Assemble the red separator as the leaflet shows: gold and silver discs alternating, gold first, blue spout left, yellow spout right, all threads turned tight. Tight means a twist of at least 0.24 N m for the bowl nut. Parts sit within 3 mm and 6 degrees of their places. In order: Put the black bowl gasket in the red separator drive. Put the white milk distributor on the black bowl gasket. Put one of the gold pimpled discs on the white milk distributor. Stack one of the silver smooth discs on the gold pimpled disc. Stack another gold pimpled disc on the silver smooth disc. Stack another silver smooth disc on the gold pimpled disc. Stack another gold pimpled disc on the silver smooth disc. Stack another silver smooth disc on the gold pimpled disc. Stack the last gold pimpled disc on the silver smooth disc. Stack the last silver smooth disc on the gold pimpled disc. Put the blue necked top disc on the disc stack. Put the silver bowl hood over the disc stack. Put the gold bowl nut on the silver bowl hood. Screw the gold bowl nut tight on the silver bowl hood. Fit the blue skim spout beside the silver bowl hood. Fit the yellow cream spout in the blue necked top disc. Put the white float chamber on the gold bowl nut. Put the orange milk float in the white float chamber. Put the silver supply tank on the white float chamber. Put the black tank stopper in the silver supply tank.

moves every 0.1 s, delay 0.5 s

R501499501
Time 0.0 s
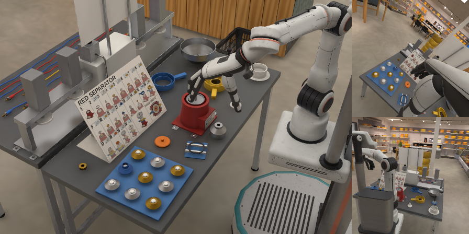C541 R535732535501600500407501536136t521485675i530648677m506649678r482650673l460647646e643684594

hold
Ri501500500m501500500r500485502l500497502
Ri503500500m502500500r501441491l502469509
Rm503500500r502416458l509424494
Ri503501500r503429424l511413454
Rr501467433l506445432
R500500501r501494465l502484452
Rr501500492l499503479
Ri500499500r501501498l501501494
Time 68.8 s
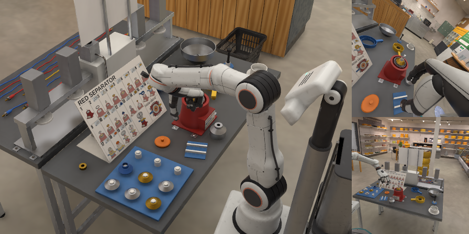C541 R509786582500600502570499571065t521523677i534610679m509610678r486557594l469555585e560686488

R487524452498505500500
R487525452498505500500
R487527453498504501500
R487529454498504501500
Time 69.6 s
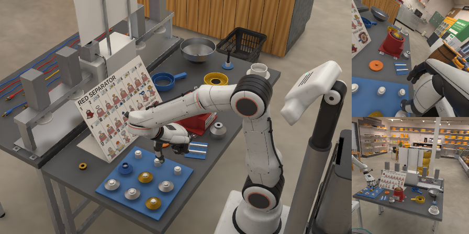C541 R497805540501600502580499560065t521523677i534610679m509610678r486557594l469555585e554687483

hold
R501499500499500501500
hold
hold
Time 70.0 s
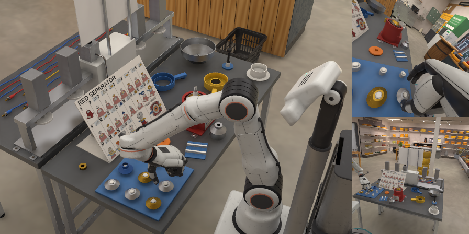C541 R493817524501600501583498556065t521523677i534610679m509610678r486557594l469555585e546689482

hold
hold
hold
hold
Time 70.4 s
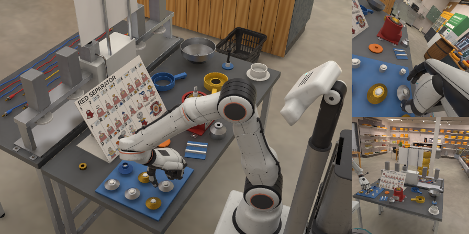C541 R493818523500600500583500555065t521523677i534610679m509610678r486557594l469555585e545689482

R501500501
hold
R501500501
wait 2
R500512500
R500523500
R501524500
R501515500
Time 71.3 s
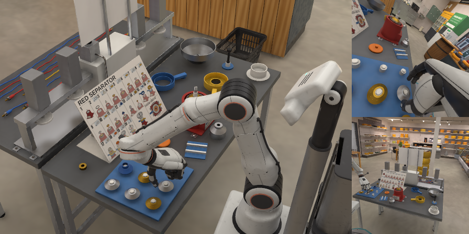C541 R493818523500600500583500555065t521523677i534610679m509610678r486557594l469555585e545689482

R501507500
hold
hold
hold
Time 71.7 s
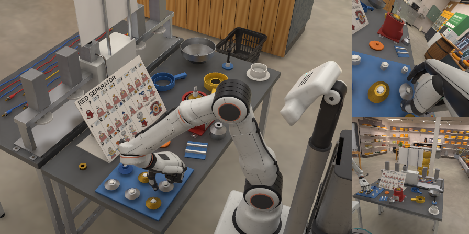C541 R492824523500600500584500555065t521523677i534610679m509610678r486557594l469555585e541690483

Rt500505500i500494500m500495500
hold
Rt500505500i500494500m500495500
Rt500505500i500493500m500495500
Rt500500499i500493500m499500500
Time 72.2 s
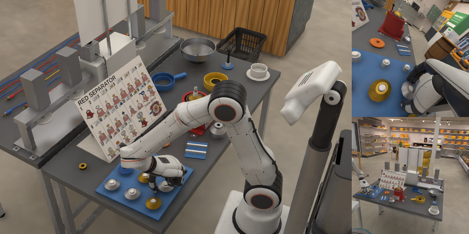C541 R493827523500600500584500555065t521523677i534610679m509610678r486557594l469555585e539692483

Rt500501500i500498500m500499500
Rt501505499i499498499m500498499r500500498l501500499
Rt501509499i499498499m500497499r500500496l501501496
Ri499497499r500500496
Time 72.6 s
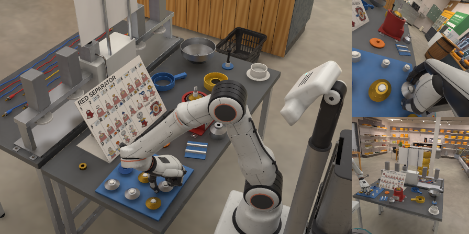C541 R493827523500600500584500555056t521527677i534604679m509605678r486557594l469555585e539692483

Ri500496499r500500496l501501496
Rm500497499r500500496l501501497
Rr500500496l500501497
Rr500501496l500501497
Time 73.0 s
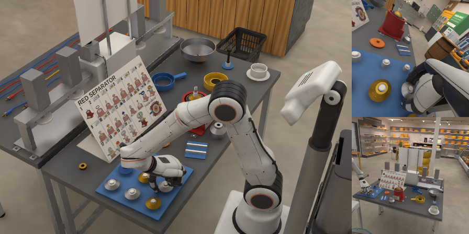C541 R493827523500600500584500555054t521527677i534601678m509604678r486557593l470555584e539692483

R501492501r500501496l500501497
R501480502
R503468508500499500500r499501497l500501498
R505459516500498500500
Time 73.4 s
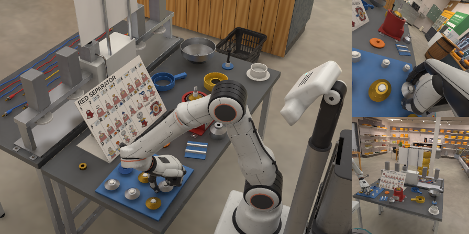C541 R493827523500600500584500555053t521528677i534601678m509604677r486557588l470557579e539692483

R508458525500498500500
R510462534500497500500r500502499
R512469541500496499500
R514474544501496499500
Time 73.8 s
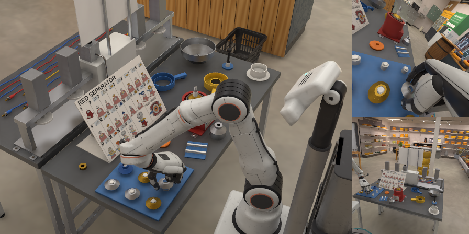C541 R493822524500600500583500555053t521528677i534601678m509603677r486558584l470558575e541690483

R514476546501496499500
R514478547501495499500
R515480548501495499500
R515481548502495499500
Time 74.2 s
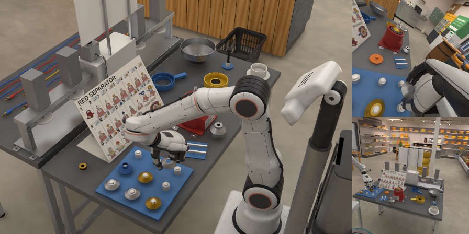C541 R496805536499600499581501559053t521528677i534601678m509603677r486559582l469559574e553687482

R515481549502495500500
R515483548501495500500
R515483549501495500500
R515483549502495499500
